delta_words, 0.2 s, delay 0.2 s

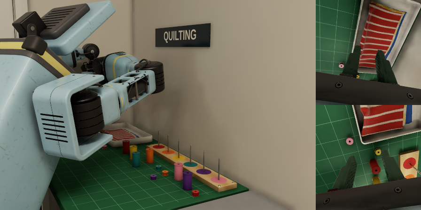R -188 277 1357, 13 99 7, 85 -15 50, 45. L -268 223 1519, 15 99 9, 86 -17 48, 28. Base. Camera 418, 0 17 99, 100 0 0

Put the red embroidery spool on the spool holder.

R right 0 L right 0 B481500509
